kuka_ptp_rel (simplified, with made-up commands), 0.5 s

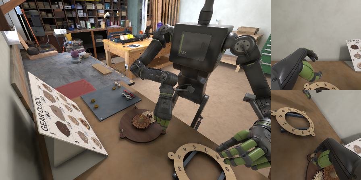R joints 52 8 -68 93 25 -77 45, 487 89 898, 3 1 -100, 89 45 3, 4, tips 17 34 124, 16 60 125, 6 45 63, -10 43 56, -22 41 51. L joints 7 39 5 105 63 -30 15, 564 309 1022, 60 -55 -58, -78 -24 -58, 45, tips 15 -17 124, 24 -77 125, 7 -77 125, -10 -40 66, -21 -39 60. Torso joints 459. Base. Camera 886 252 1362, -63 -55 -54, -67 75 2

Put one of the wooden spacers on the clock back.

R: PTP_REL {A1 -1.03, A2 0.02, A3 -0.50, A4 -0.93, A5 -0.98, A6 1.45, A7 0.01}
R: GRIP(0.0)
L: GRIP(44.5)
